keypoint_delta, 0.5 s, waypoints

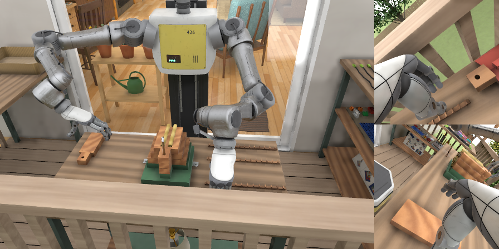R -412 692 921, 0 100 0, 99 0 -12, 104, tips 6 -31 122, 25 134 120, 7 134 121, -11 134 117. L 72 673 598, 1 99 10, 12 -10 99, 28, tips 15 -29 134, 26 -72 136, 7 -73 136, -11 -43 71. Base. Camera 1574, -1 57 82, 100 3 0

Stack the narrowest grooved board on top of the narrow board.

R500512500499500500499500500t501513507i500479515m500478515r500479514 L500500500501499504500500496t500500500r500500500 B500500500
